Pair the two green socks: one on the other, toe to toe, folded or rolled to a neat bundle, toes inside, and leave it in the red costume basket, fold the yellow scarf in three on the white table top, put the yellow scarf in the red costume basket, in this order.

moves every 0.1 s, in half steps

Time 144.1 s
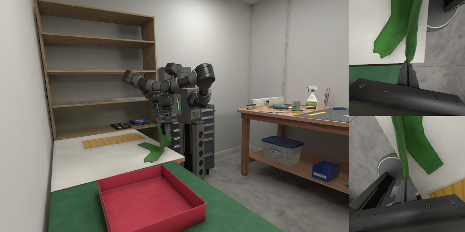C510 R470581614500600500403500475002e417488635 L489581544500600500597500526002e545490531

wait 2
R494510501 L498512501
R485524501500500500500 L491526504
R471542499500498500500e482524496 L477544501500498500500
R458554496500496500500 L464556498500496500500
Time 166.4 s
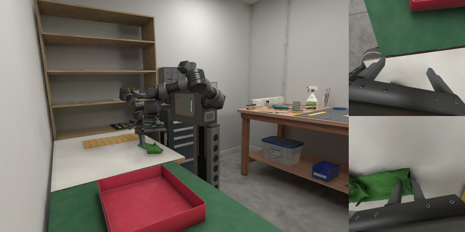C510 R438615610507599492435510575018e400520659 L471587514500600500401500484110e529499507

R503508497500500500491
R502508499500500500492
R500508500
R500508500
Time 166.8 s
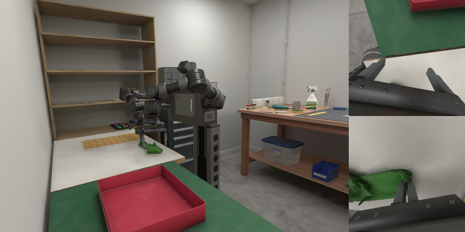C510 R438615609507599491435511575007e400520659 L471587514500600501401500484110e530499507

R502508499
hold
hold
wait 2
R508498494
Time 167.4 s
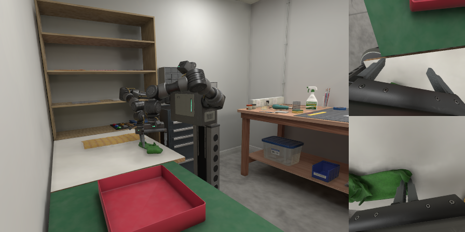C510 R438615609507599492435511575006e400520659 L471587514500600501401500484110e530499507

R514486483
R526468469502506500495
R534450461504514501500e526454451
R539440458504520501500e533446446
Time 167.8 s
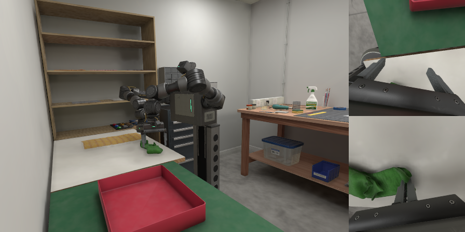C510 R443609604506600493438510578004e403515652 L471587514500600501401500484110e530499507

R539438456504524501500
R539440456506526501500
R539442456506528501500
R537444455506528501500
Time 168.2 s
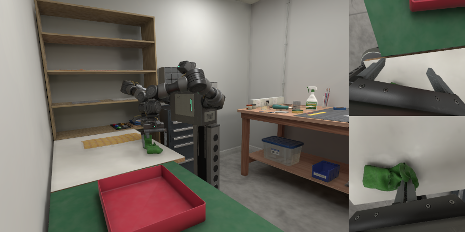C510 R451597594504600495453506588004e411505641 L471587514500600501401500484110e530499507

R538450451503528503500
R534474442503528503500
R528504435503528503500
R518530432504528501500
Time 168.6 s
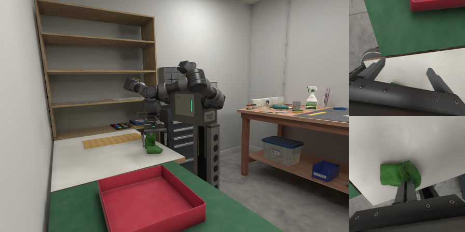C510 R458591583502600498471503596004e420502630 L471587514500600500401500484110e530499507

R509546434503528503500
R506556438503524503500e538536443
R507554442501518502500
R507542454500512502500
